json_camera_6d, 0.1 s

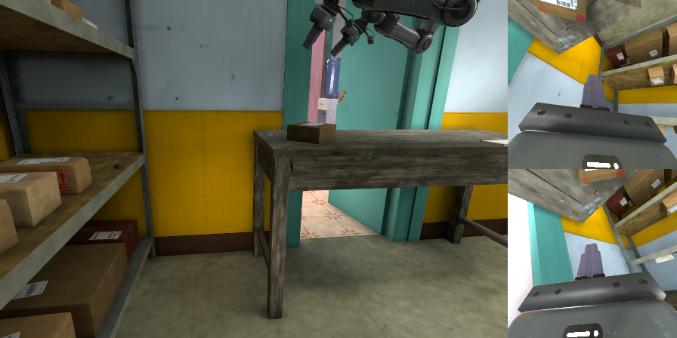R 362 -526 1262, -66 65 38, -45 7 -89, 0. L 201 -464 1043, -47 69 55, -58 22 -78, 0. Base. Camera 827, 2 -96 -26
{"right": {"position": [0.362, -0.526, 1.262], "rotation": [0.603, 0.760, -0.243, -0.448, 0.071, -0.891], "gripper": 0.000}, "left": {"position": [0.201, -0.464, 1.043], "rotation": [0.660, 0.689, -0.300, -0.583, 0.218, -0.782], "gripper": 0.000}, "base": [0.000, 0.000, 0.000]}

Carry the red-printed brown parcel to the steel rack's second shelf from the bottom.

{"right": {"position": [0.362, -0.504, 1.268], "rotation": [0.603, 0.760, -0.243, -0.449, 0.071, -0.891], "gripper": 0.001}, "left": {"position": [0.200, -0.442, 1.049], "rotation": [0.660, 0.689, -0.300, -0.583, 0.218, -0.782], "gripper": 0.000}, "base": [0.000, 0.000, 0.000]}
